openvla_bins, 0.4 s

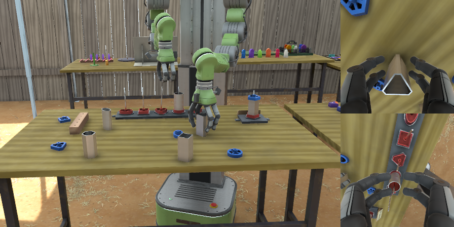R -19 -143 1474, 2 95 31, -30 -29 91, 22, tips 18 -19 131, 18 19 131, -18 19 130, -18 -19 130. L 130 46 1278, 1 95 31, 64 23 -73, 56, tips 18 36 147, 18 -36 146, -18 -36 146, -18 36 146. Base. Camera 478, -2 -95 -31

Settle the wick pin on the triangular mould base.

128 137 130 140 124 134 38 128 130 127 128 126 127 128 126 127 128 130 127 128 128 128 128 128 128 112 128 128 128 128 128 128 128 128 128 128 128 128 128 128 128
